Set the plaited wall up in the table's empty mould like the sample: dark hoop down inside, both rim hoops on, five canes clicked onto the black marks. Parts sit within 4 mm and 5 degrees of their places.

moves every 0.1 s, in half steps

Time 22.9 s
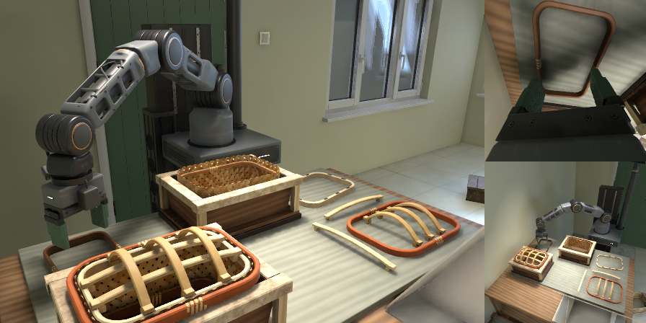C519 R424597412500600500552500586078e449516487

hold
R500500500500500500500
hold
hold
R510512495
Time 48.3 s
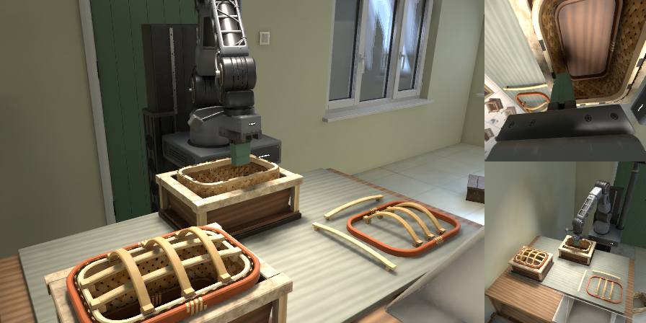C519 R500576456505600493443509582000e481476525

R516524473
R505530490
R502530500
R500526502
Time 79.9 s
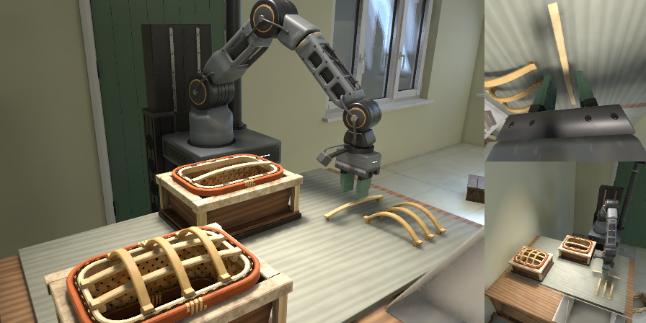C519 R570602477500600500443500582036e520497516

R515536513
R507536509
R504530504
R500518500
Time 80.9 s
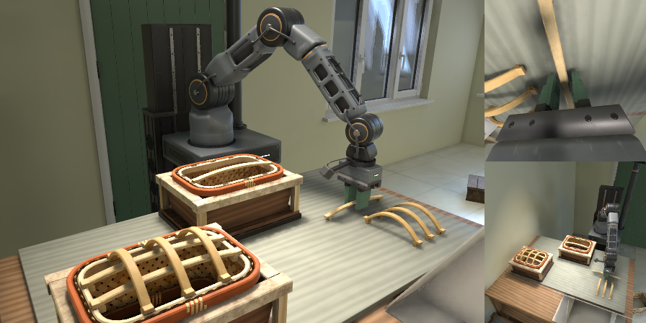C519 R572610479500600501443499582022e523502515

hold
hold
hold
hold
hold
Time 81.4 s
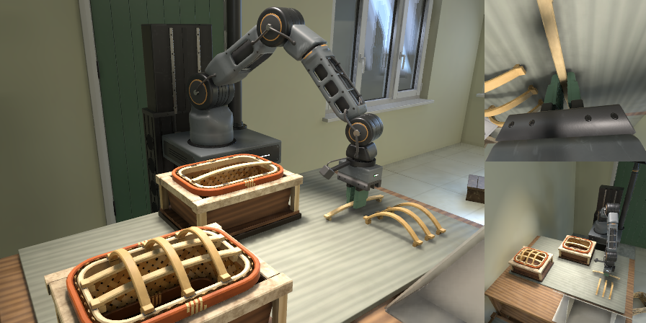C519 R572610479500600501443499582011e523502515

R500480500
R500458500
R496430500
R490410499
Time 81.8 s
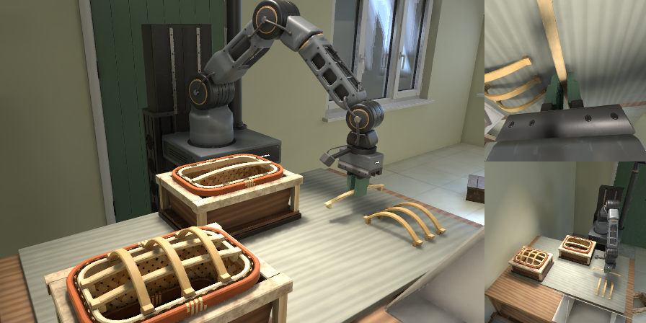C519 R572600479500600500443500582011e521498517

R478396498
R464396497
R446404496
R432416495
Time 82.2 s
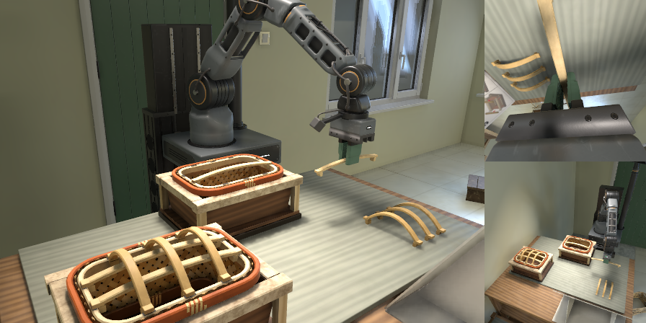C519 R563579478500600500443500582011e510486523

R414432493
R402448492
R394466494
R392480494
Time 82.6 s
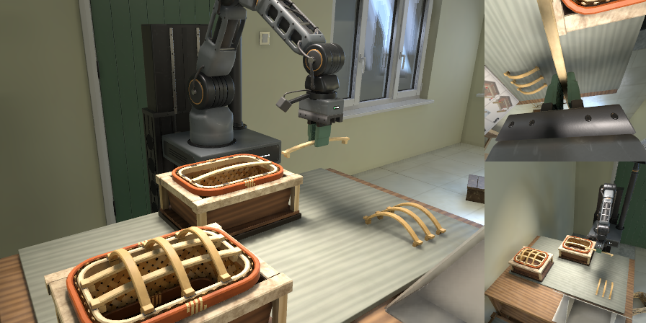C519 R546569477500600500443500582011e496477530

R390492492
R386498491
R386502491
R386506493
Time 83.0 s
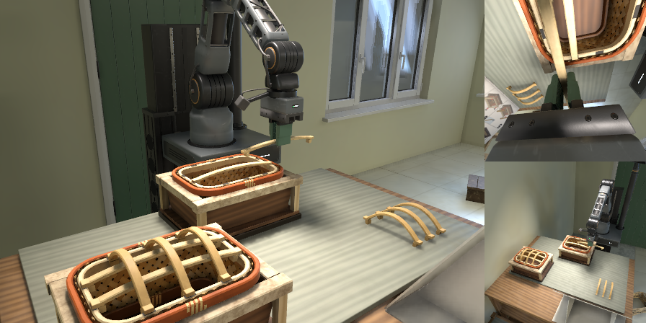C519 R519568475500600500443500582011e485473535

R386510493
R388512491
R394518492
R402526492
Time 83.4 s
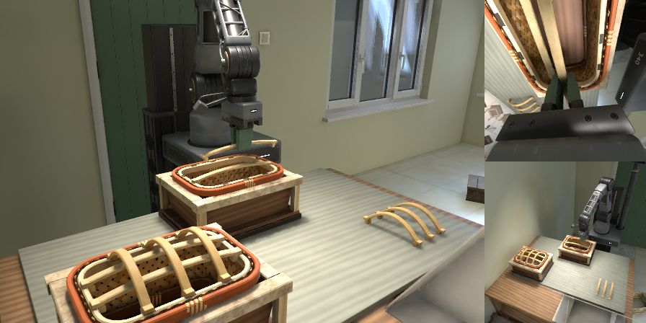C519 R497571473500600500443500582011e478471538

R430528495
R458526497
R482516497
R492508497
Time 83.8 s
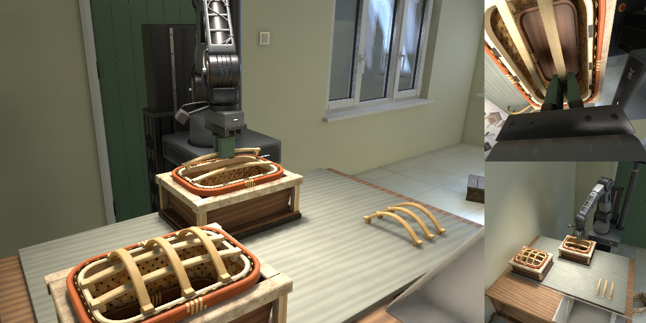C519 R489576472500600500443500582011e477472536

hold
hold
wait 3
R500510498
R498518496
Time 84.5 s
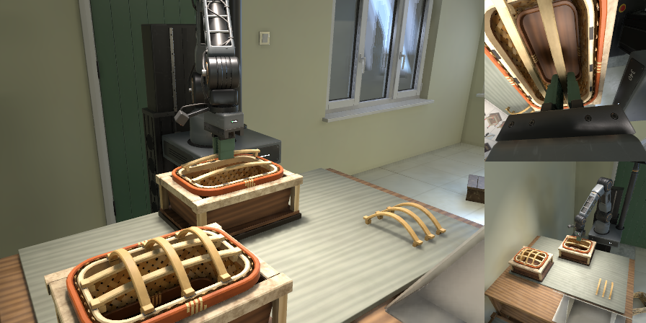C519 R489577472500600500443500582011e477472535

R498520496
R500518498
R500518500
R500520500
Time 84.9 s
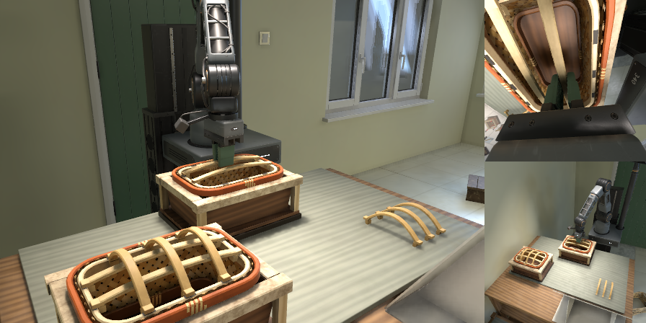C519 R489581472500600500443500582011e477473532

R500518500
R500520500
R500522500
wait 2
R500512500502500500510
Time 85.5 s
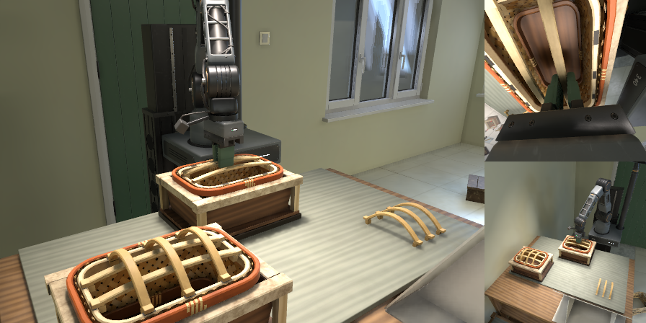C519 R489581472500600500443500582011e477473531

R500502500
hold
R500500500
hold
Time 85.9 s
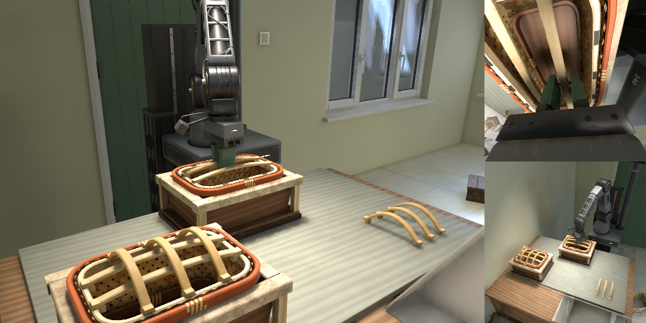C519 R489581472500600501443499582021e477473531

R500498500
hold
hold
R500482500500500500507
R502462500500500500515
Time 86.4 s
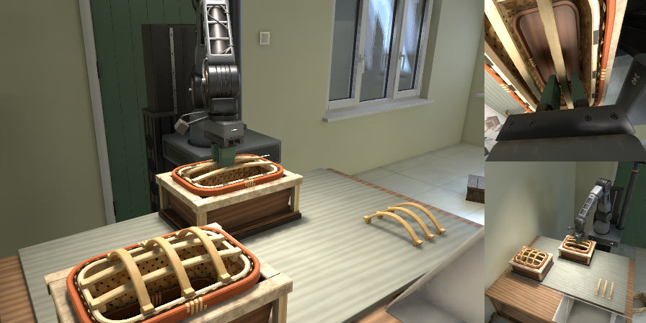C519 R489581472500600501443499582021e477473532

R512440497500504500500
R527430494500512500500
R549426488500522500500
R567430483500532500500
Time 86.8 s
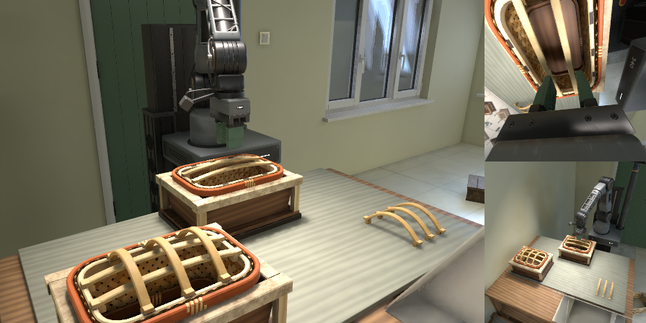C519 R494566471500600500450500587036e477471539

R580432480500536500500
R584436480500538500500
R588442479500538500500
R592452477500538500500
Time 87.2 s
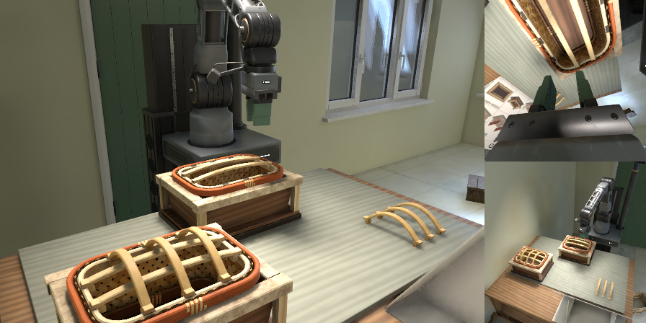C519 R511553467500600500475500597036e480472538

R594464477500536500500
R594476477500536500500
R598486475500538500500
R600496476500538498500
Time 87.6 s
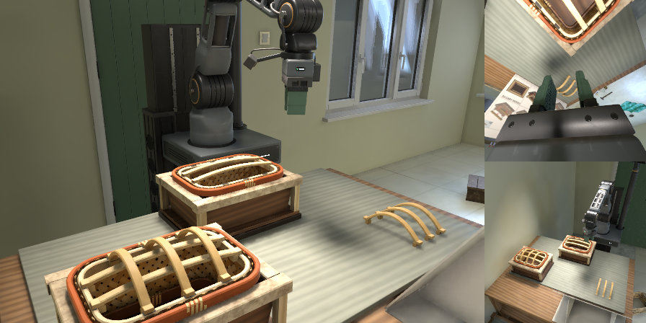C519 R532547462499600501501499600036e488475530

R600508476500538498500
R596522477498538500500
R590540479498538500500
R582552480498538498500
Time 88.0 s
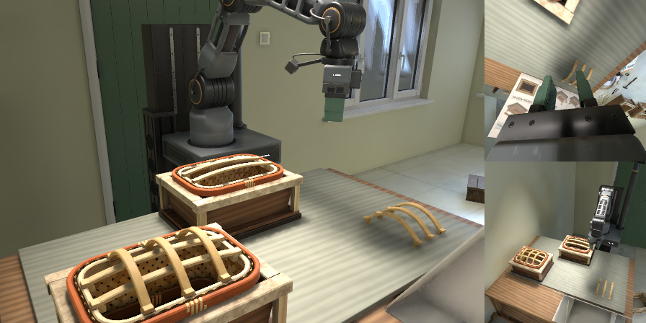C519 R552551457499600500529500596036e500482521

R570560481500536498500
R564568483500538500500
R559576485500538500500
R555580486498538498500
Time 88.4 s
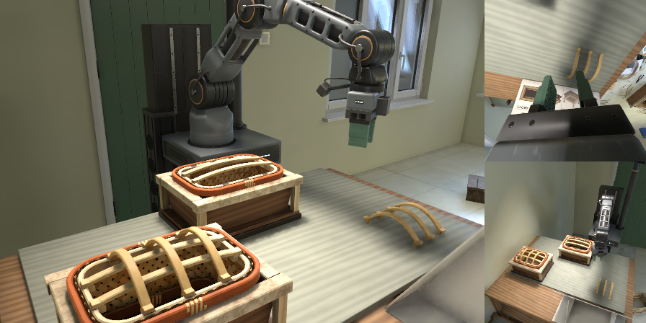C519 R564562454499600501550500586036e511493513

R551586486498538498500
R549592488498536500500
R547592488500534500500
R541586489500532500500
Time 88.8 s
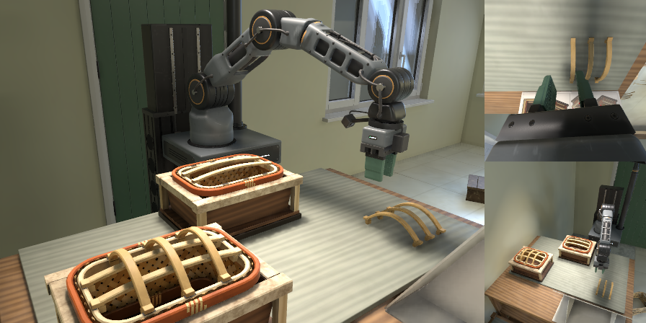C519 R577583452499600501573500568036e520506507

R529562492500524498500
R518542495498516498500
R510520497498508498500
R504510498500504500500
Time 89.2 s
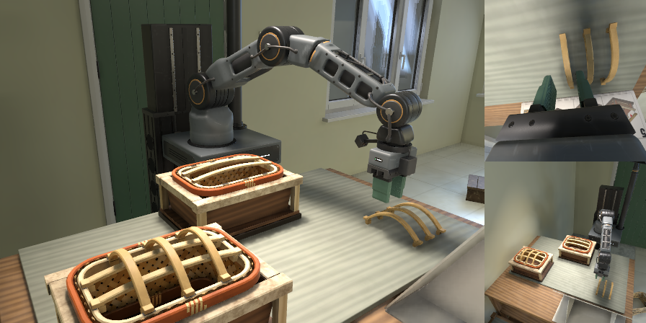C519 R581593451500600500582500558036e524514505

hold
hold
hold
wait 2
R507514492500500500492
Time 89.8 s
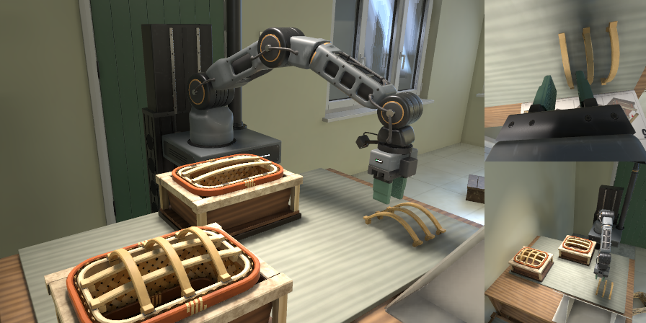C519 R582593450500600501582500557036e524514505

R515528485498500500488
R515538483
R513538487
R507536492500498500500
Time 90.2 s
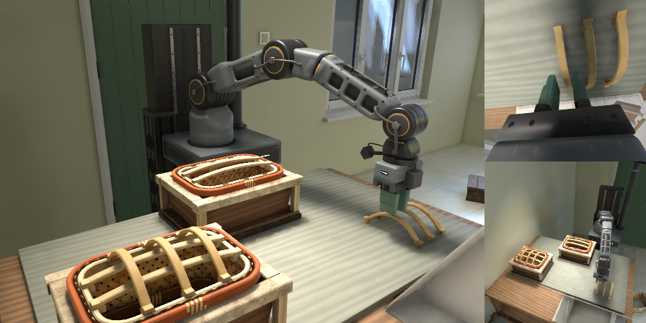C519 R584600448500600500582500557024e526522502

R502532498
R500518500
hold
hold
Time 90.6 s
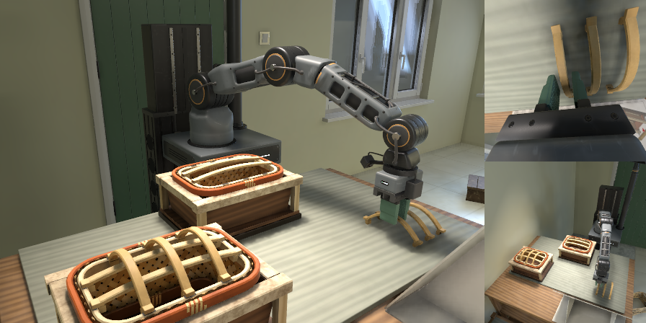C519 R585604447500600500582500558024e527525502

hold
R500500500500500500476
hold
hold
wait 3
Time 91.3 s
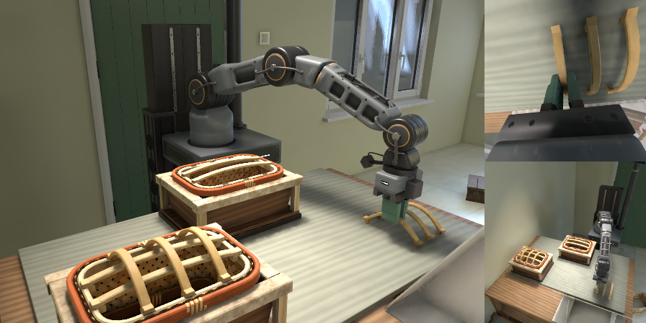C519 R585604447500600500582500558012e527525502

hold
hold
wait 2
R500480500
R496460502
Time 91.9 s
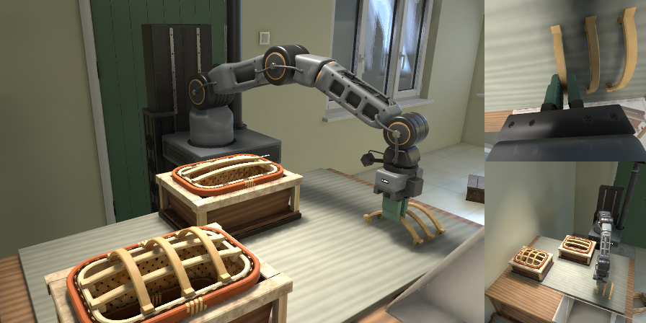C519 R585601447500600500582500558011e527524502

R475440506
R449434512
R428432519
R416434522
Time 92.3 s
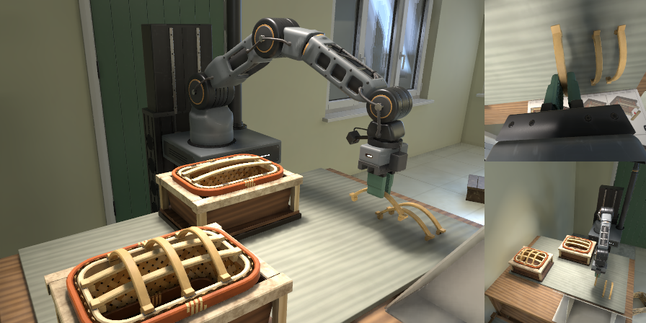C519 R573588450500600500582500558011e520508505

R412438523
R410440523
R410442523
R408442523
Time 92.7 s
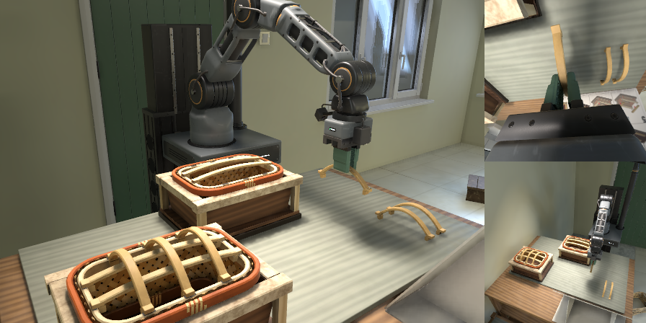C519 R557577454500600499582500558011e507491513

R406446525
R404450525
R400456524
R398462524
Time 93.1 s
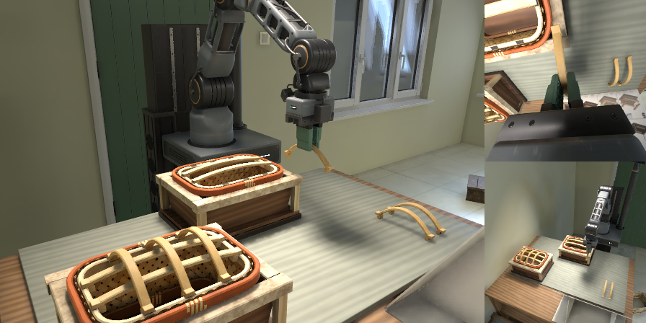C519 R534566460500600499582500558011e494480522

R398472526
R396482526
R394492526
R394504526
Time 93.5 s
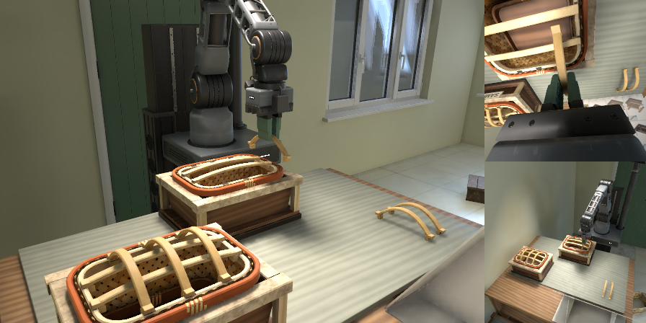C519 R512563465500600499582500558011e483473532

R402518525
R410528523
R437530515
R463526507
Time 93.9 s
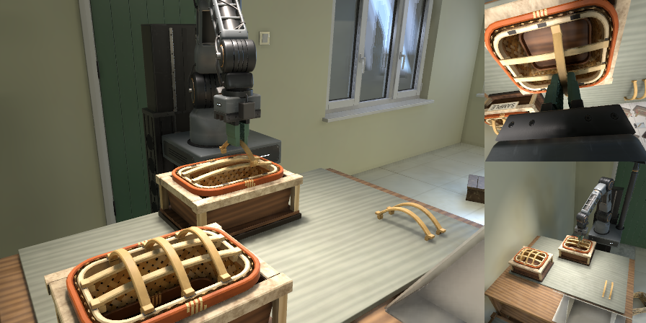C519 R496568469500600500582500558011e478471538

R484518503
R494510502
hold
hold
hold
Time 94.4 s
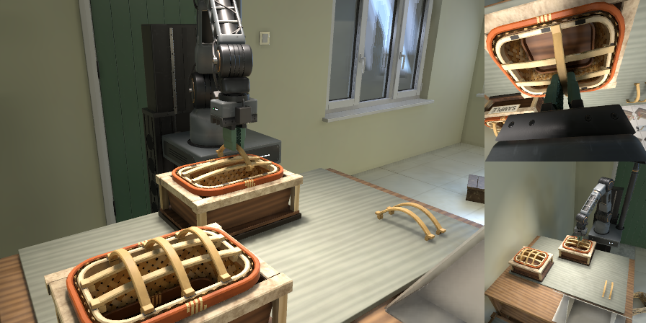C519 R495570470500600500582501558011e478472537

hold
hold
R487502491
R473502482500502498500
R462502473
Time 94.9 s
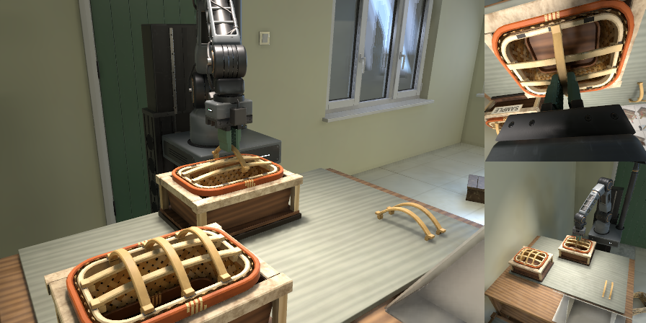C519 R492570467500600500582500557011e477472535

R460502471
R458504471
R458504471
R464504475
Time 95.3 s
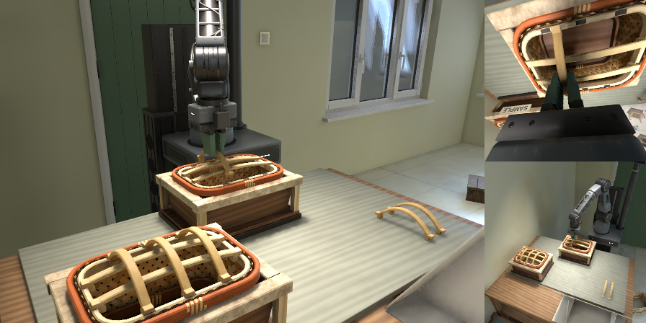C519 R483571461501600500582500557011e476473531

R473506482
R487512491
R496518496
R500520500
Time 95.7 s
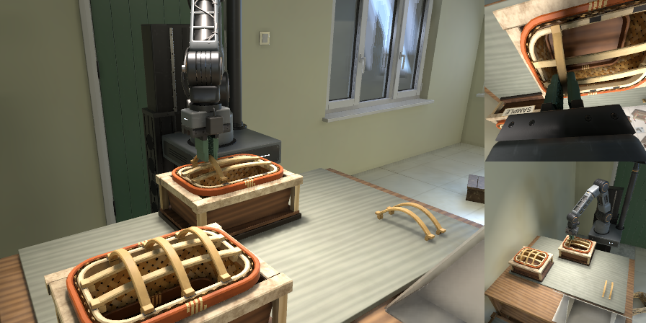C519 R481573459500600500582500557011e475474528

R500520500
R500524500
R500526500
R500528500
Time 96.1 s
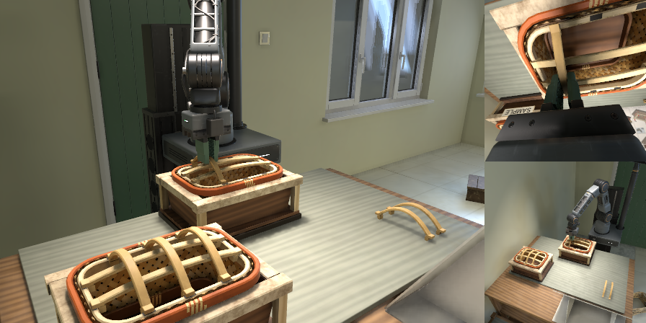C519 R481574459500600499582500557011e475474527

hold
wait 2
R500528500
R500530500
hold
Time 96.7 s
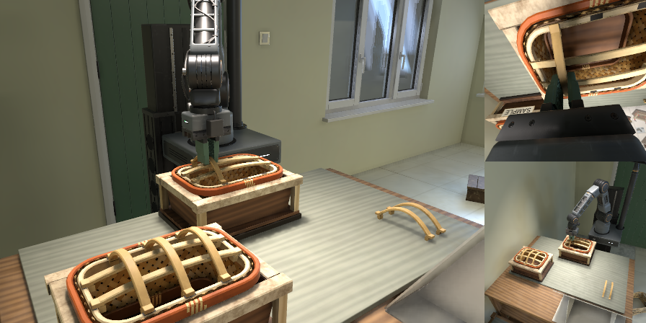C519 R481575459501600498582500557012e475475527

R498528500
hold
hold
R498514502
R500502500
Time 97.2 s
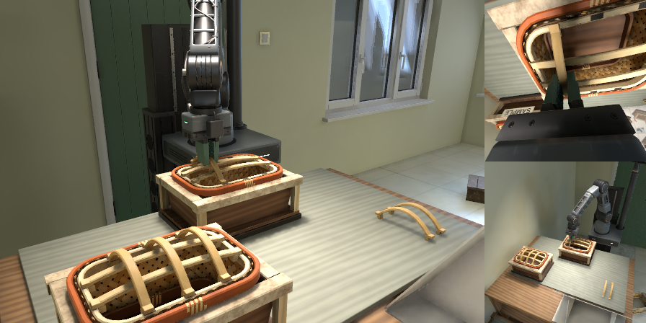C519 R481575459501600499582500557011e475475527

R500498500500500500500
R502496498496500498500
hold
R502498498496500498500
